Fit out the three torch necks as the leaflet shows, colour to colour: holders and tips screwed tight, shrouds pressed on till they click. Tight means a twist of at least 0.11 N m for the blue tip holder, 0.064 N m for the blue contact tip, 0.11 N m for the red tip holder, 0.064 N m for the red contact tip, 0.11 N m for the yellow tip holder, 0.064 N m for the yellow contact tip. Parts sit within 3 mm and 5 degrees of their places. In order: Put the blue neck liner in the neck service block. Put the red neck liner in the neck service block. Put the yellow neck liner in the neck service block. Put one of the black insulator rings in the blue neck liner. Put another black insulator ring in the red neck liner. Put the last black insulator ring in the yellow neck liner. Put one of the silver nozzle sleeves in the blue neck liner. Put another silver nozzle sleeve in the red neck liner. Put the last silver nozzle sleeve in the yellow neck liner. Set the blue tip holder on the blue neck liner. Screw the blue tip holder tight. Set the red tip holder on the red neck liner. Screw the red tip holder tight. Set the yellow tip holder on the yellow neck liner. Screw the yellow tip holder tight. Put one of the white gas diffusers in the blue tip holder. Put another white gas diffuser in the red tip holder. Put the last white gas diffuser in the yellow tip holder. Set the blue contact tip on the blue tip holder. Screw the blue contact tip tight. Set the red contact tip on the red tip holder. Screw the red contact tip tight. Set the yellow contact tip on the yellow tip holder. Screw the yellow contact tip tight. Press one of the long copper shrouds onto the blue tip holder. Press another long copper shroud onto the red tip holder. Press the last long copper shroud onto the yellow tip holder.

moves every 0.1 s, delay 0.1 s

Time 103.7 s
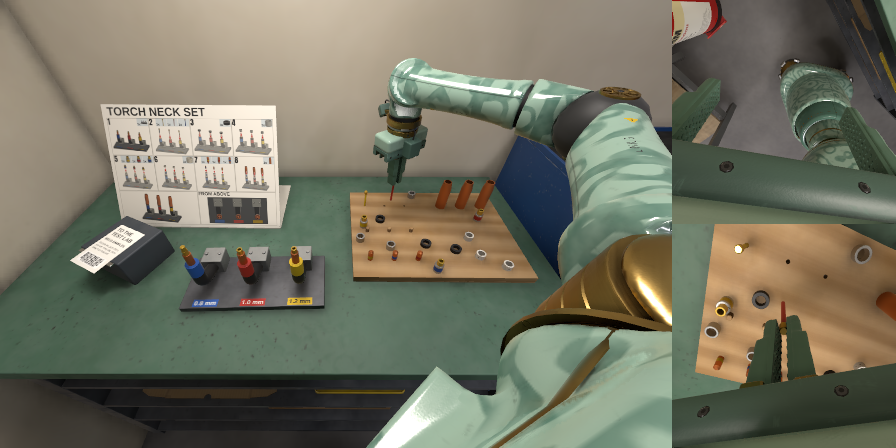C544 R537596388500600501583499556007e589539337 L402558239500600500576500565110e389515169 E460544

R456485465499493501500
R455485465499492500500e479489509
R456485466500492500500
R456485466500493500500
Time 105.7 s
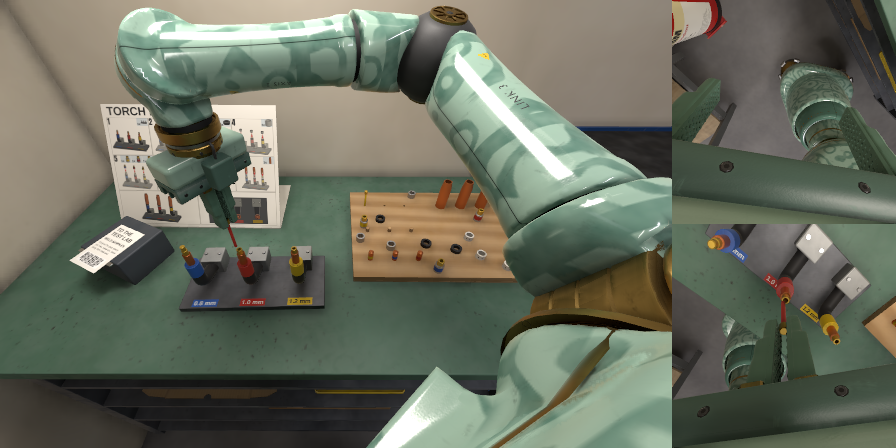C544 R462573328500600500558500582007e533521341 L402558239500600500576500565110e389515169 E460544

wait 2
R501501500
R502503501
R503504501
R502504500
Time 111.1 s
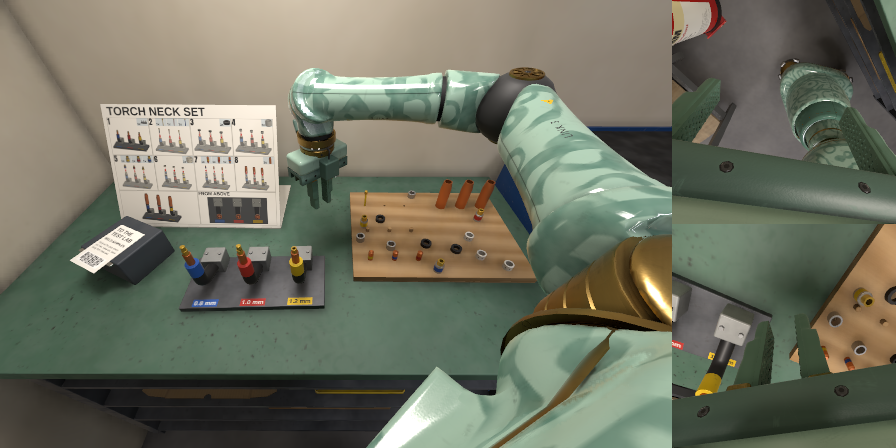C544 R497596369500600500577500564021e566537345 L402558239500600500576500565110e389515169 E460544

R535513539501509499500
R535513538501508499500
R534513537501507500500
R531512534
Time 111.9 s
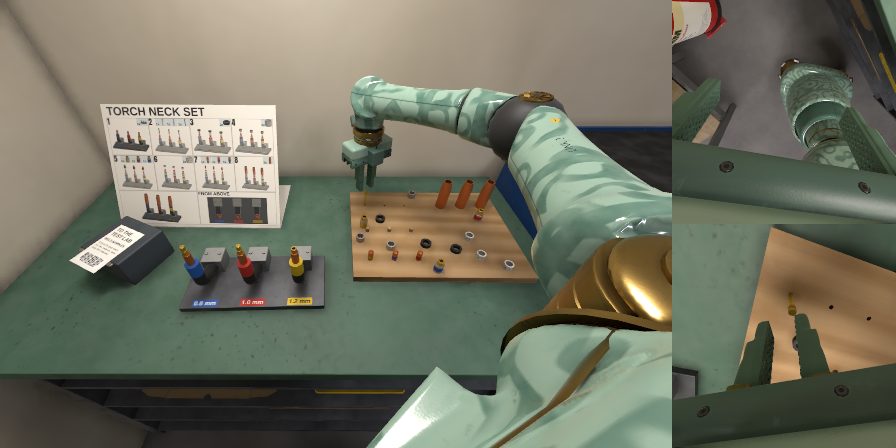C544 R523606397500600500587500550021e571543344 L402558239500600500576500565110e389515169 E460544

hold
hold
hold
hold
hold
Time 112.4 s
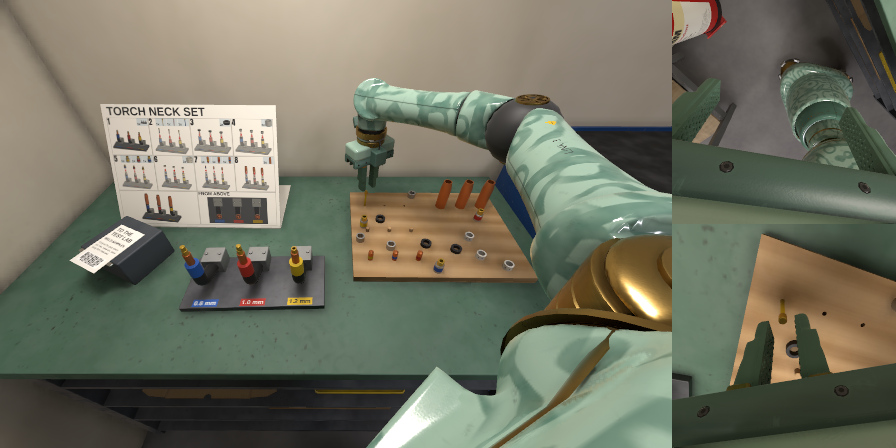C544 R524607399500600500587500550021e571544344 L402558239500600500576500565110e389515169 E460544

R499499500
R498499500
hold
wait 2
R501502499
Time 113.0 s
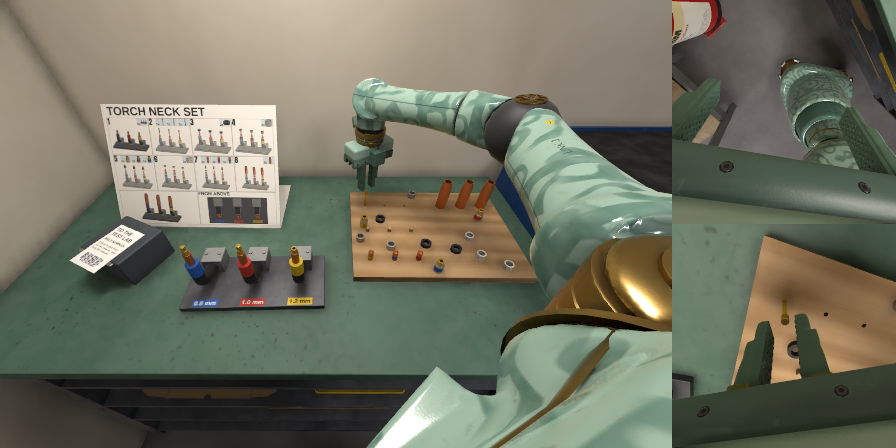C544 R523607399500600500587500550021e570544344 L402558239500600500576500565110e389515169 E460544

R501504499
R501508499
R500510499
R500509499
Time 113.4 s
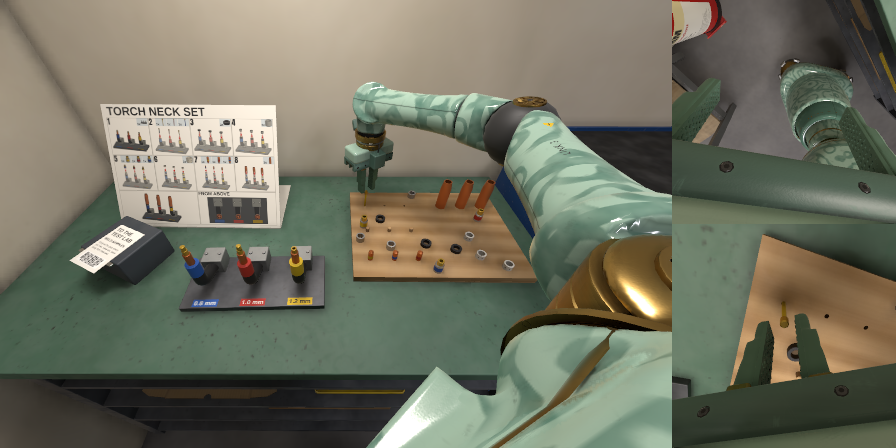C544 R523610399500600500587500550021e570545344 L402558239500600500576500565110e389515169 E460544

R500505500
hold
R500501500
hold
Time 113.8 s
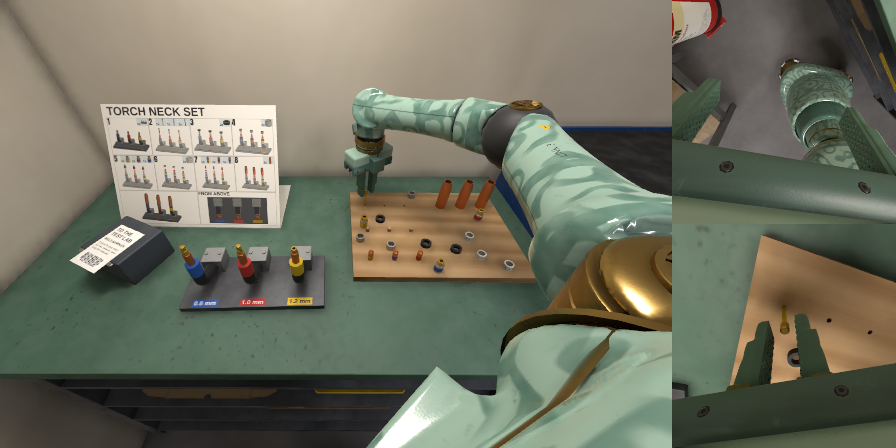C544 R523612399500600500587500550021e570546344 L402558239500600500576500565110e389515169 E460544

R500500499500500500479
hold
hold
R501499500
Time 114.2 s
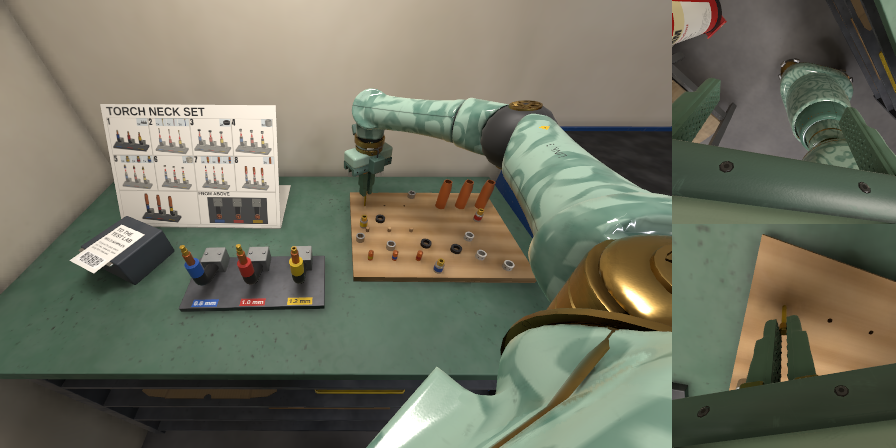C544 R523612399500600500587500550007e570546344 L402558239500600500576500565110e389515169 E460544

hold
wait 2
R500493500
R500486499
R500478498
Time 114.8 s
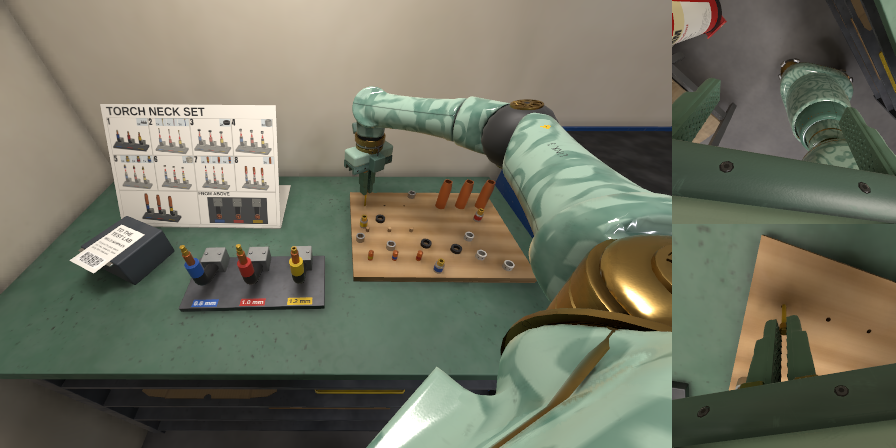C544 R523610399500600500587500550007e570545344 L402558239500600500576500565110e389515169 E460544

R498473495
R491470483500497500500
R482471469500493500500
R477474458500491499500
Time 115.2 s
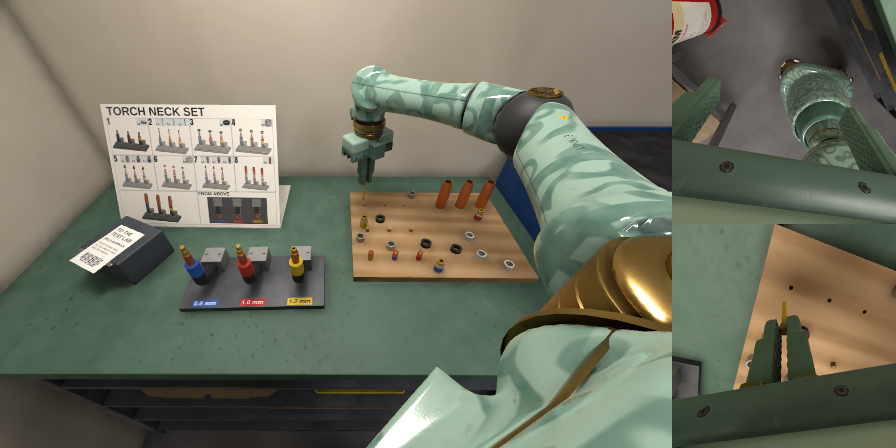C544 R521599394499600501585500553007e573541343 L402558239500600500576500565110e389515169 E460544

R474477453499490499500
R474479452499490500500e502487499
R473479451499490500500
R473479452499490500500
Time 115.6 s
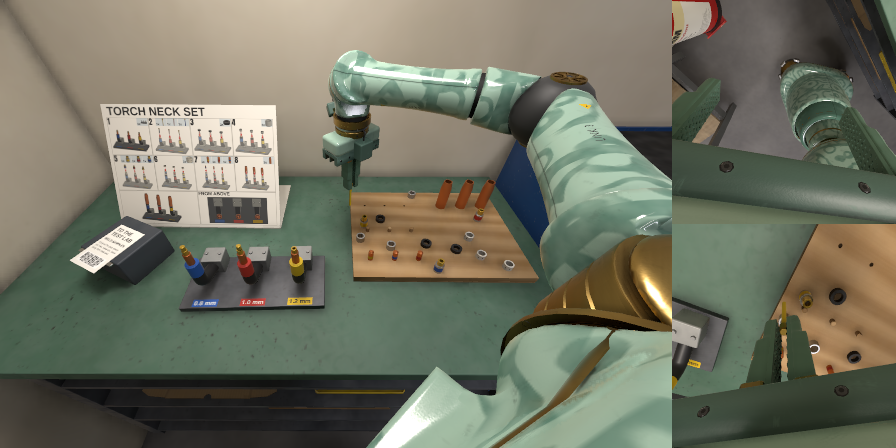C544 R511590375500600501577499564007e576537343 L402558239500600500576500565110e389515169 E460544

R473479451499489500500
R473479451499489500500
R473478451499490500500
R473478452499490500500
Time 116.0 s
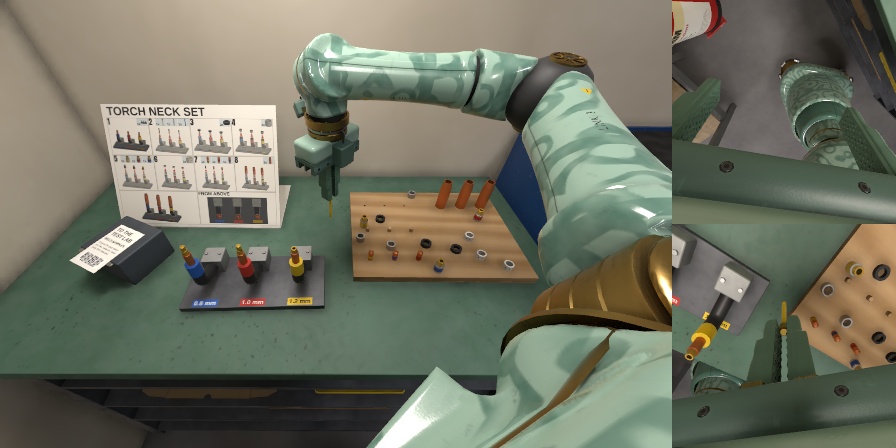C544 R500581355500600501566499575007e572532343 L402558239500600500576500565110e389515169 E460544

R473479453499490500500
R475482456
R478487460499497501500
R484494470
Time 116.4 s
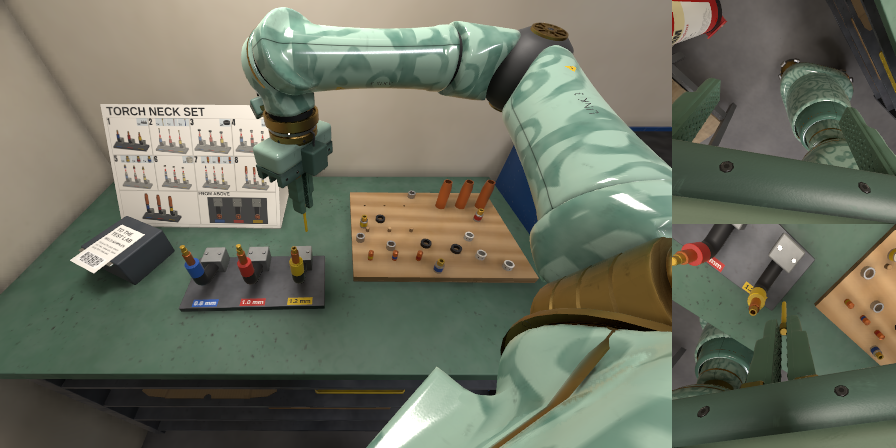C544 R491574338501600501558499581007e563525344 L402558239500600500576500565110e389515169 E460544

R490500481
R495502491
hold
hold
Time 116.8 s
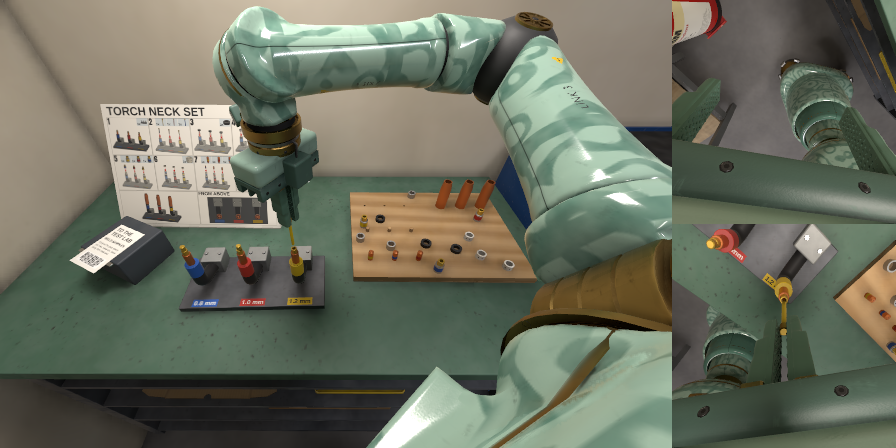C544 R486573329500600500557500582007e557522344 L402558239500600500576500565110e389515169 E460544

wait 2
R501501499
R501503499
R501505500
R500504500
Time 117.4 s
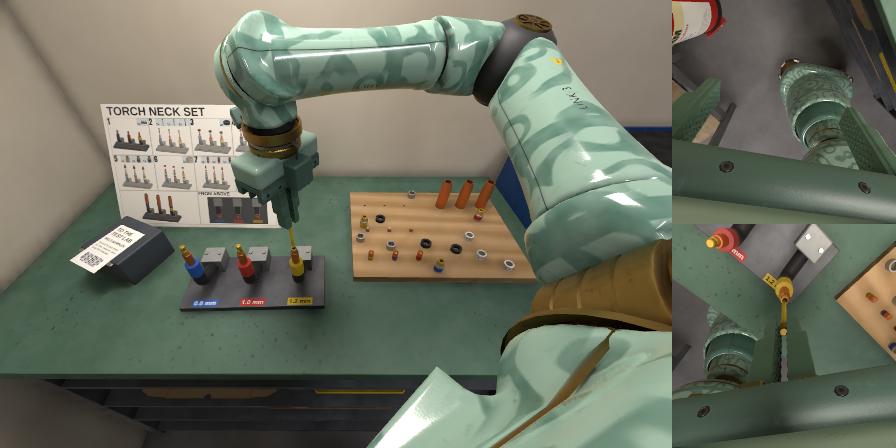C544 R486574329500600500557500582007e557523344 L402558239500600500576500565110e389515169 E460544

R500503500
hold
hold
R501500500
R501501500
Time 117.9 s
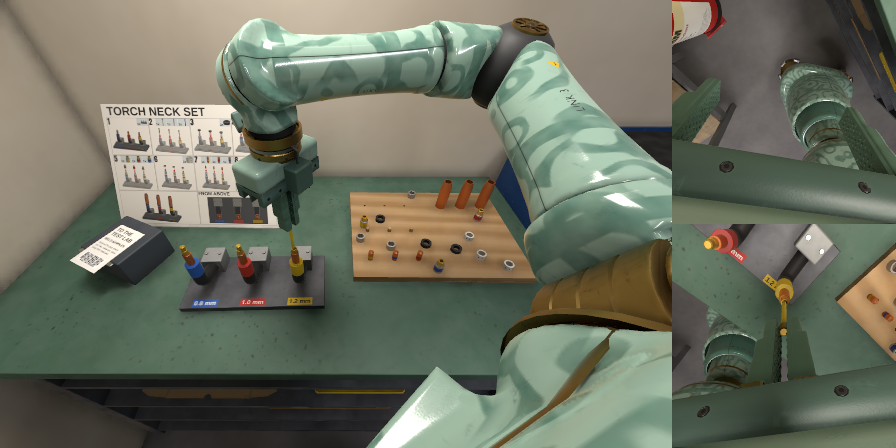C544 R486575329500600500557500582007e557524344 L402558239500600500576500565110e389515169 E460544

hold
R500501499
hold
hold
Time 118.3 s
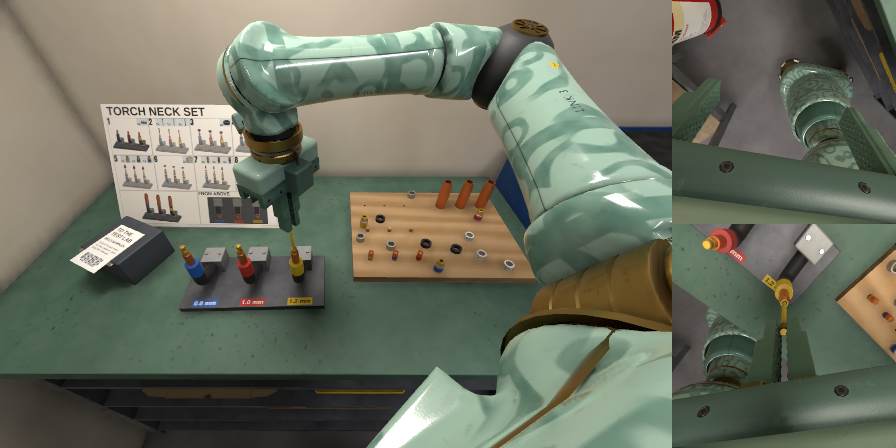C544 R486576329500600500557500582007e557524344 L402558239500600500576500565110e389515169 E460544

hold
R500501500
R501504500
R501508499
R500512499
R500515500
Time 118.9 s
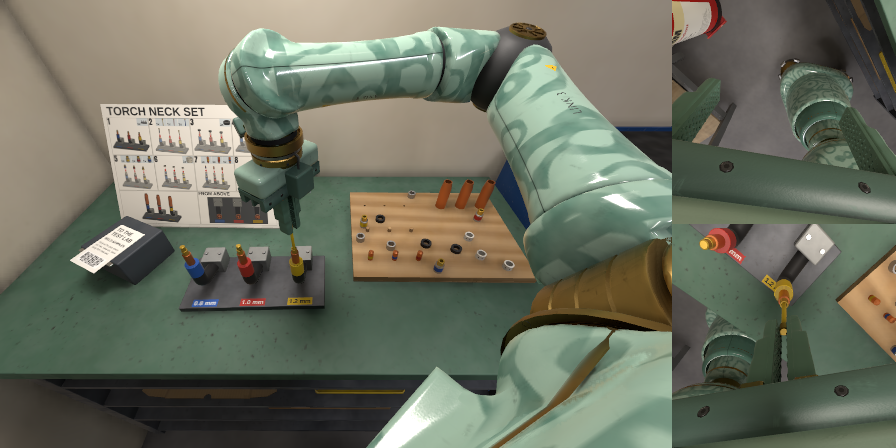C544 R486578329500600500557500582007e557525345 L402558239500600500576500565110e389515169 E460544

R500517500
R501517500
R501515499
R500512499
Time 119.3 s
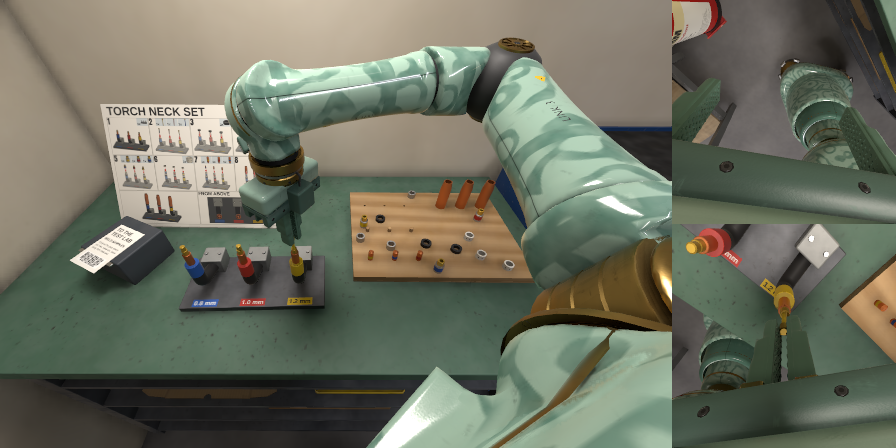C544 R486584329500600500557500582007e557529345 L402558239500600500576500565110e389515169 E460544

R500509499
R500507499
R500504499
hold
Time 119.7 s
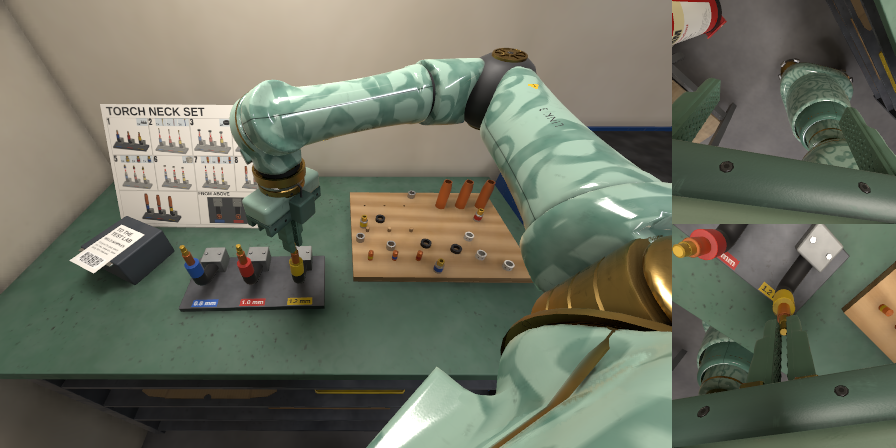C544 R486588330500600501557499582007e557531345 L402558239500600500576500565110e389515169 E460544

hold
hold
R500500499500500500511
hold
hold
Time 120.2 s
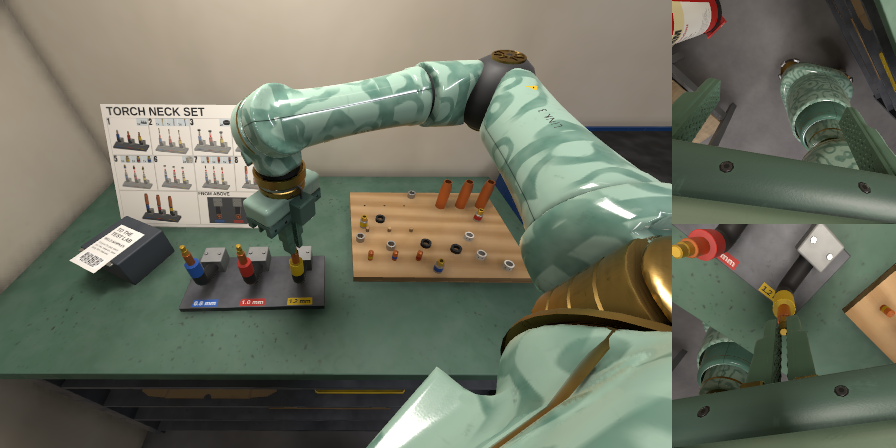C544 R486589330500600501558500582008e557531346 L402558239500600500576500565110e389515169 E460544

hold
hold
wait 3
R502500500
hold
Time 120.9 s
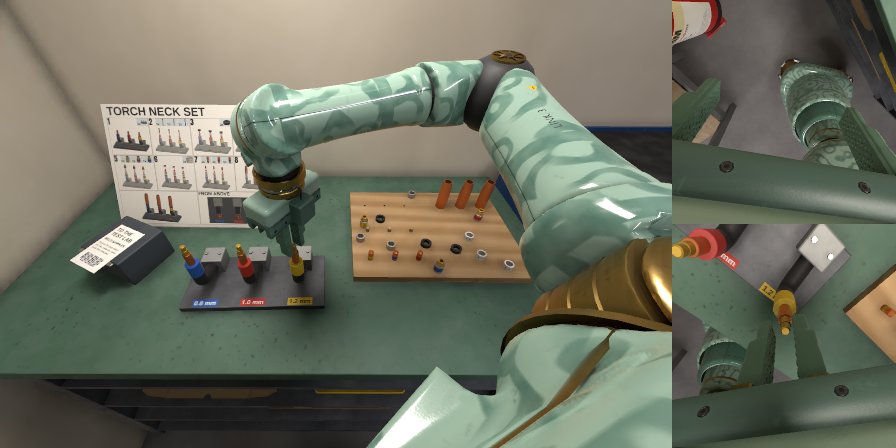C544 R486589329500600500557500582018e556531346 L402558239500600500576500565110e389515169 E460544

hold
R500499499
hold
R500498500
R501493500
R503487502
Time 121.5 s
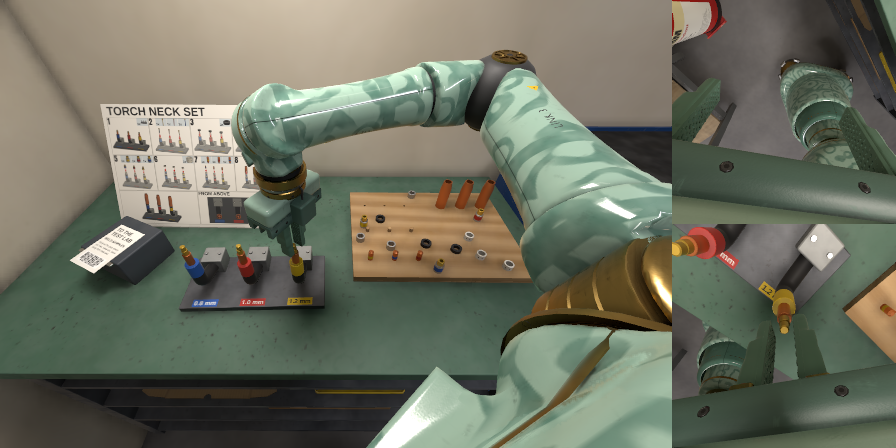C544 R486589330500600500557500582018e557531346 L402558239500600500576500565110e389515169 E460544

R511486511
R520489523
R529501533499499500500
R534513537499498499519
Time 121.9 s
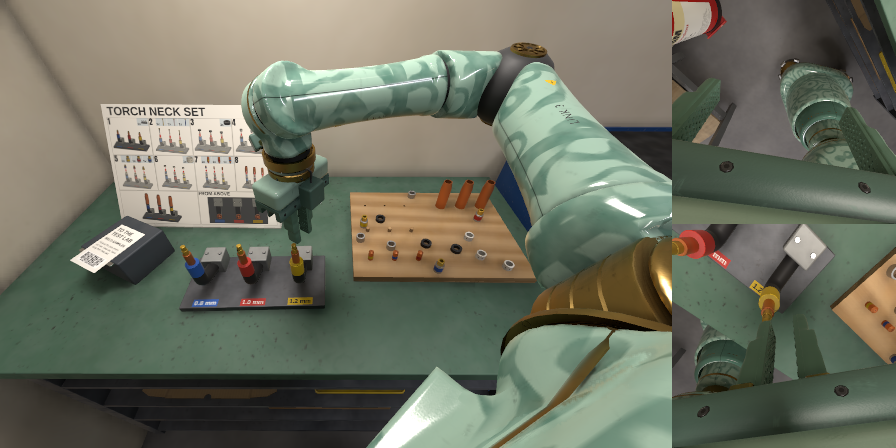C544 R490584334500600501557500582018e563530345 L402558239500600500576500565110e390515169 E460544

R536521539500498499500
R535523539501498500500
R535525539500497500500
R535525539
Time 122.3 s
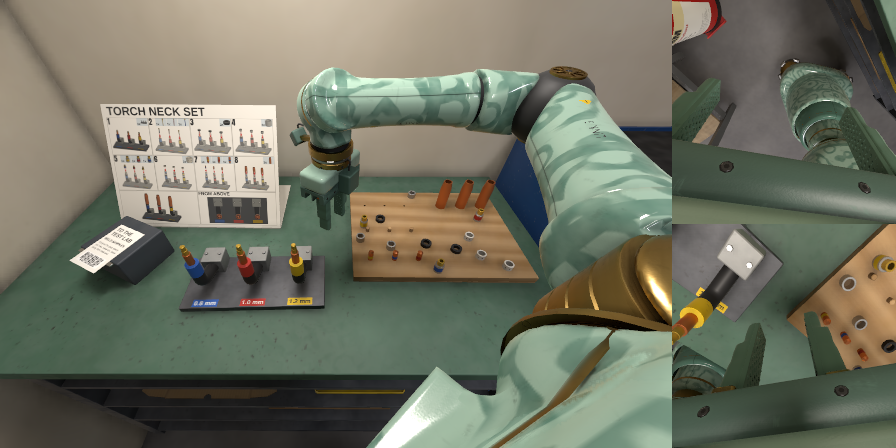C544 R502590348500600500555500583037e577536342 L402558239500600500576500565110e389515169 E460544

R535525539500498499500
R535524538501498500500
R535524538501498500500
R534525538501498500500
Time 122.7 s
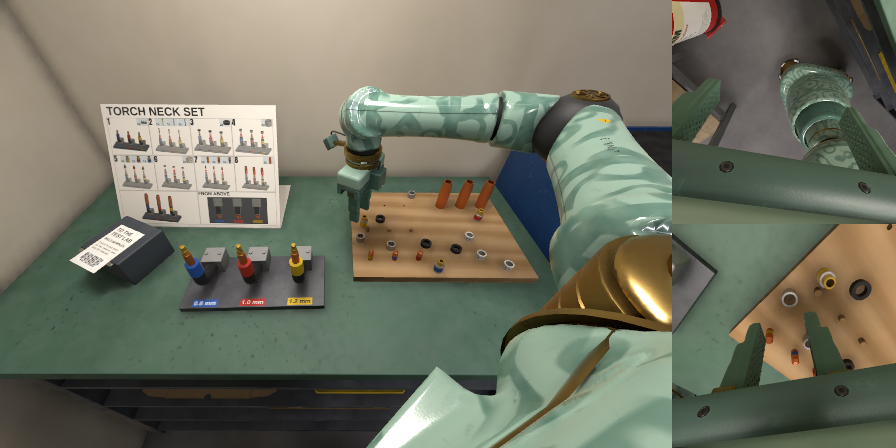C544 R519602367500600499552501585037e585541339 L402558239500600500576500565110e389515169 E460544

R530526534
R524525527501499500500
R515521517
R506516508
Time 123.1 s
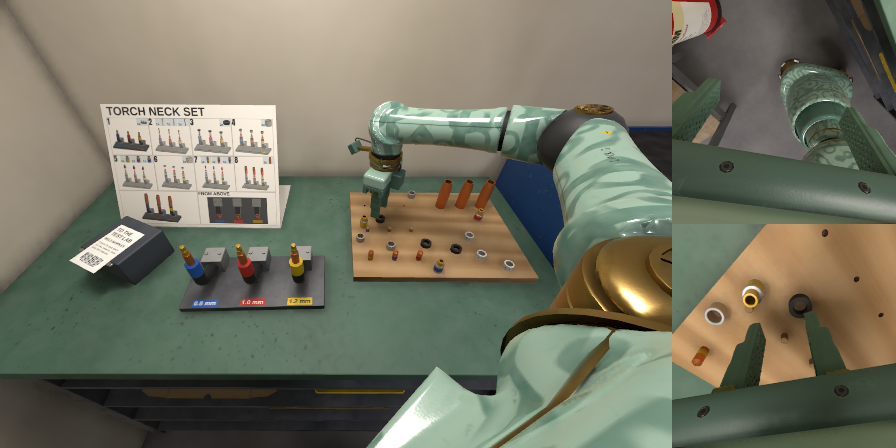C544 R530612380500600499551500586037e588545338 L402558239500600500576500565110e389515169 E460544

R501509502
hold
R500500500
hold
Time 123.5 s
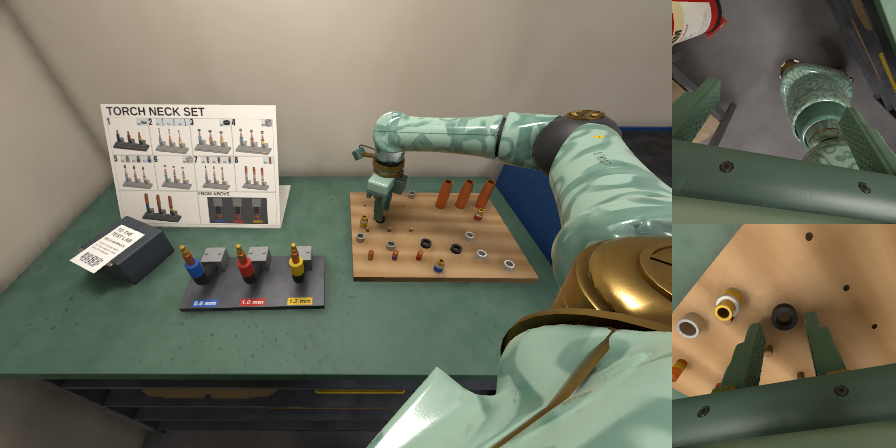C544 R533618384500600500550500586037e587547338 L402558239500600500576500565110e389515169 E460544

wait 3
R500501500
R500504500
R500508500
R500510500
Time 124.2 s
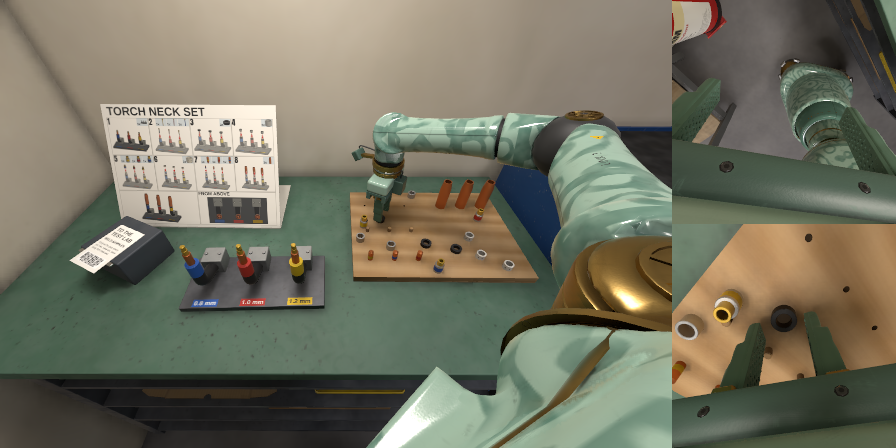C544 R533619384500600500550500586037e587547338 L402558239500600500576500565110e389515169 E460544

R500509500
R500506500
hold
hold
